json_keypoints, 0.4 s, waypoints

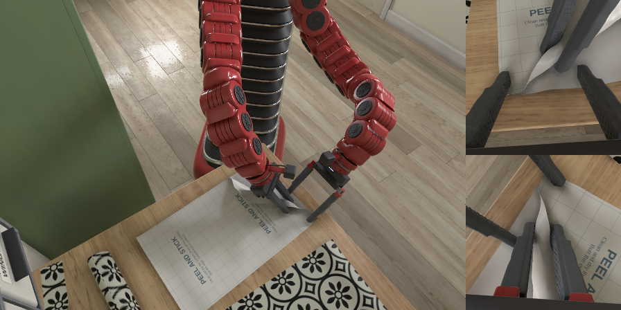R 635 217 818, 3 54 -84, 96 -24 -12, 20. L 627 251 815, 50 -50 -71, -71 -70 -1, 80. Camera 1039 149 1595, -56 -11 -82, -19 98 0
{"right": {"points": [631.5, 152.0, 919.4, 615.7, 221.6, 820.8, 654.4, 212.0, 816.0]}, "left": {"points": [567.4, 310.9, 899.8, 591.9, 215.6, 814.9, 662.9, 285.6, 815.4]}}

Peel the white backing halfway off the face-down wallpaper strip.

{"right": {"points": [628.6, 154.2, 934.3, 612.7, 223.7, 835.8, 651.2, 214.1, 830.9]}, "left": {"points": [569.0, 311.0, 889.6, 591.5, 216.8, 802.9, 662.9, 286.8, 803.1]}}
